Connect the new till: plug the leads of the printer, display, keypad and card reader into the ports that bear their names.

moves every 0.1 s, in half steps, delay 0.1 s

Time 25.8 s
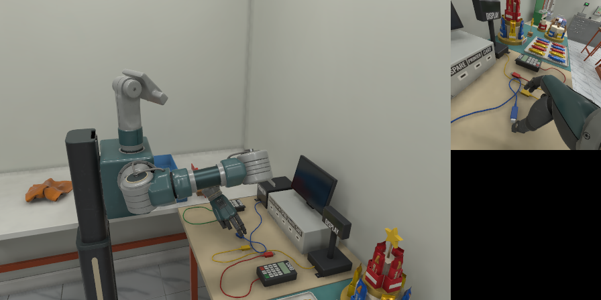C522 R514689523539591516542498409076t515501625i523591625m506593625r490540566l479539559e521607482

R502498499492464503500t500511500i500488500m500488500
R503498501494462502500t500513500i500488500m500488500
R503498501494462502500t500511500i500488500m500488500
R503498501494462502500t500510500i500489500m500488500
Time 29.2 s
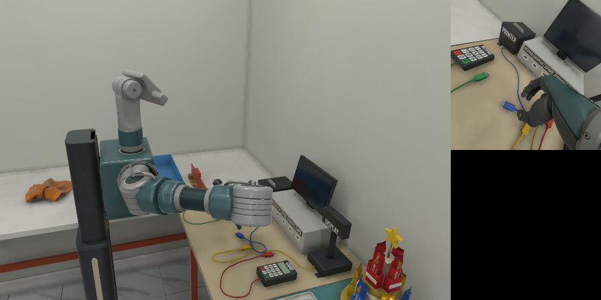C522 R520689523493599511581499558029t515525624i524569625m506569625r490540567l479539560e516607430

R491538511485500489500
R490540510488500494500
R493536505493500497500
R497526502
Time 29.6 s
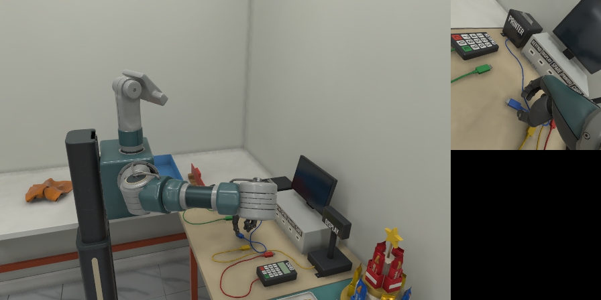C522 R519696525498600502581500558029t515525624i524569625m506569625r490540567l479539560e520611438

R496516501499500498500
R497508502
hold
hold
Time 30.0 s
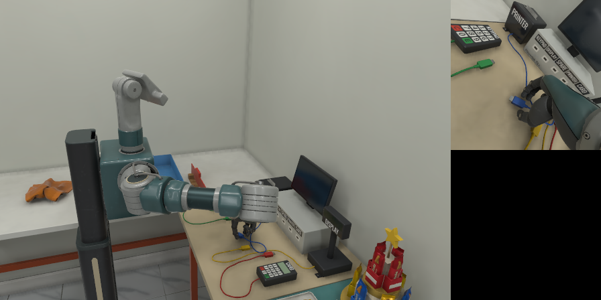C522 R518700525499600501581500558029t515525624i524569625m506569625r490540567l479539560e520613440

hold
R498500501t500505500i500495500m500495500
R498502501
Ri500495500
Rt500504500i500495500m500495500
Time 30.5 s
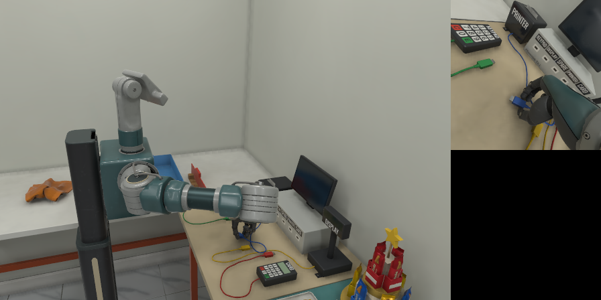C522 R518700525499600501581500558020t515529624i524564625m506565625r490540567l479539560e520614440

Rt500504500i500495500m500495500
Ri500495500m500495500
Rt500499500i500500499m500495500
Ri500501500m500495500
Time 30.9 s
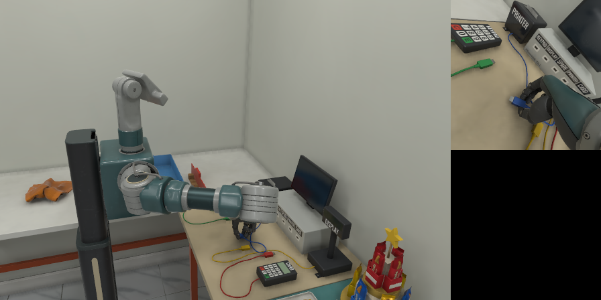C522 R518700525499600501581500558015t515531625i524561626m506560626r490540567l479539560e520614440

Rt500505498i500497499m500499499r500500499l500500499
Rt501510497i499494499m500498498r500500497l500500498
Rt500508498i499495499m500500498l501500497
Rm500498499r500500497
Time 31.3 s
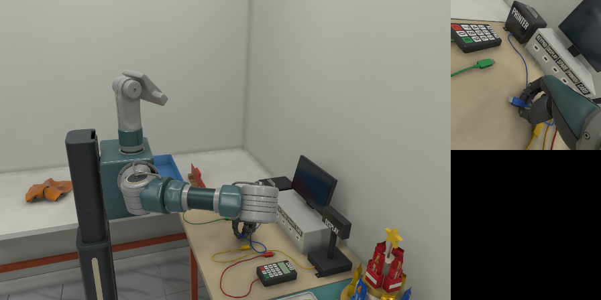C522 R518700525499600501581500558012t515532624i524561626m506558624r490540564l479539558e520614440

Rt501507499i499495499r500500497l501501497
R498498501r500500497
R502486499r500500497l500500498
R505474497500502500500i499494498r500500497l500500498
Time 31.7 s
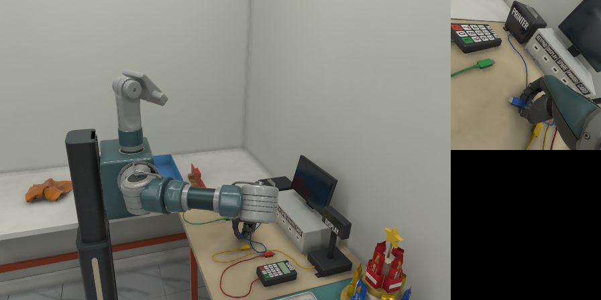C522 R519699525499600501581500558012t515533624i524561626m506558624r490540561l479540555e520613439

R505476497502512499500
R502484499502522499500r500501498l500501498
R502488499502530499500
R503486498502534499500
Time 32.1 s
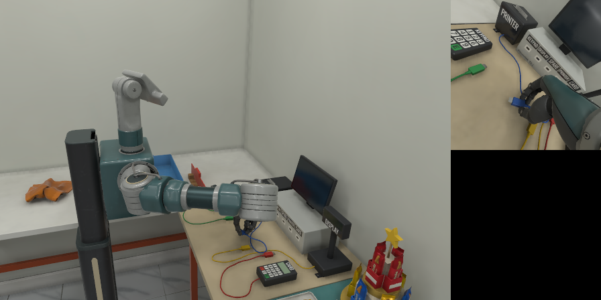C522 R520695524500600502589499545012t515532624i524560626m506558624r490541558l479540553e520612440

R502486496502536499500t502507498r499501498l500501499
R505486497503538498500
R505486497503536498500
R507486495502536499500r500502499l500500499
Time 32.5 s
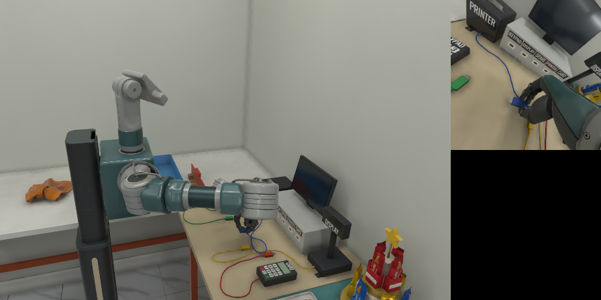C522 R522692523502600505598497519012t515532624i524560626m506558624r490541557l478541552e521613443

R507488493502536499500
R507490493502536499500e504500519
R507492493502536499500e505498518
R508492494502536499500
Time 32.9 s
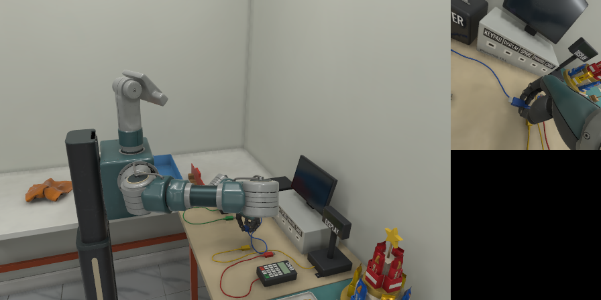C522 R524690522504600506600497492012t515532624i524560626m506558624r490543556l478541551e522613448

R509494492502536499500
R509498492503536498500
R510496490503536498500
R509498492503536501500
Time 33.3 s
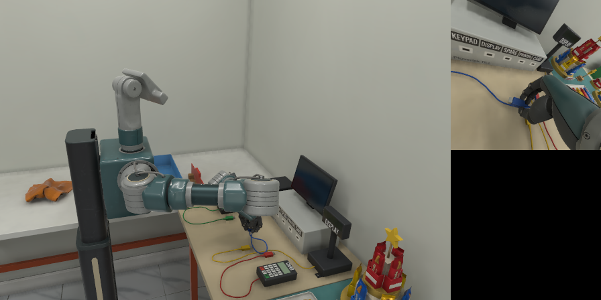C522 R526689520506600507594496465012t515532624i524560626m506558624r490543556l478541551e523615451

R509500492502536499500
R509500492502536499500
R511500492502536499500e501496516
R511500492502536499500t502508498m500499500e500478522
